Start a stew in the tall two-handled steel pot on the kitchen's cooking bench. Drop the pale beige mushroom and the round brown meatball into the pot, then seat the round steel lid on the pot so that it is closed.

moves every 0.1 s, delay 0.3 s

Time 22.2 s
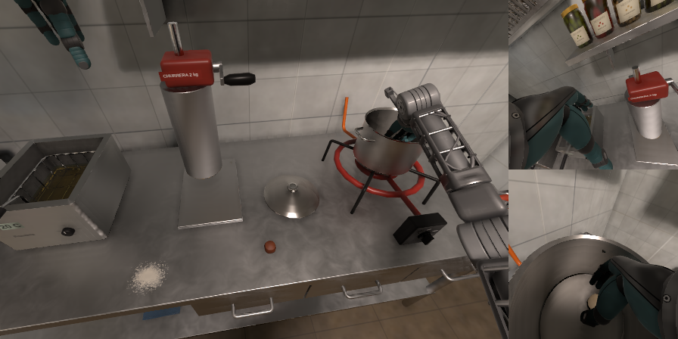C544 R620612401481596523593510534053t515512625i523581625m506581625r490540566e612591294 L439522334506599509556504417096t515512623i521394624m504394625r487393622e430521233

R493445497506499501500
R479454491504498501500
R465467484502497500500e500495501
R455484477501494500500
R452496473501492501500
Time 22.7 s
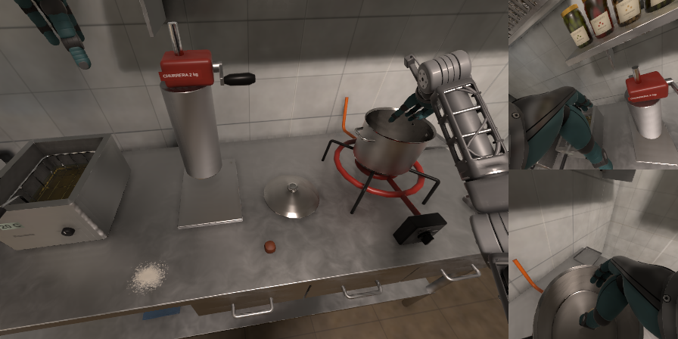C544 R619587401480591535593507536061t515508625i523585625m506585625r490540566e613585294 L439522334506599509556504417096t515512623i521394624m504394625r487393622e430521233

R451507471501489501500
R452512470501488501500
R454517469501486502500
R455520469501485502500e514514485
R457522469501484502500
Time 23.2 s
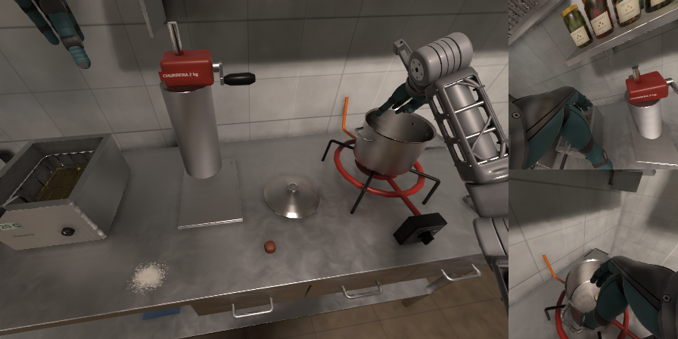C544 R597578389476590536589506546061t515508625i523585625m506585625r490540566e616588292 L439522334506599509556504417096t515512623i521394624m504394625r487393622e430521233

R458524469502484502500
R460526468502484502500
R461528468502483502500
R462529468502483502500
R463530468502483501500e512509482
